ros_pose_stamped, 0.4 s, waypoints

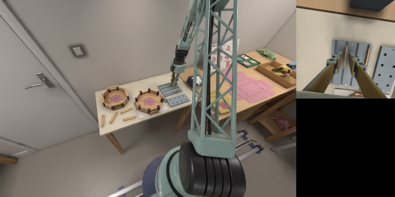R 717 -348 49, 0 0 -100, -100 0 0, 25. Camera 51 183 807, 59 -23 -78, -36 -93 0
pose: {position: {x: 0.7171, y: -0.3483, z: 0.0486}, orientation: {x: 0.708, y: -0.706, z: -0.003, w: 0.000}}
gripper: {position: 0.0250}

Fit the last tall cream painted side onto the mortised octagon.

pose: {position: {x: 0.7176, y: -0.3489, z: 0.0475}, orientation: {x: 0.708, y: -0.706, z: -0.001, w: 0.000}}
gripper: {position: 0.0000}
